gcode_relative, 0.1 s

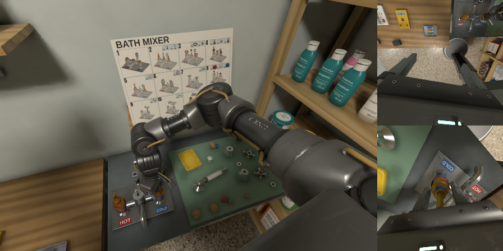R 479 -79 100, 0 0 -100, -65 76 -1, 50. L 400 271 531, 0 0 -100, -39 -92 0, 110. Base. Head -27 43. Camera 124 -38 768, 65 -33 -69, -46 -89 0

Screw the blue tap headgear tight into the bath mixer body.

T1 G91 G1 X0.0 Y0.0 Z-0.6 A0.0 B0.0 C11.6 S50.1
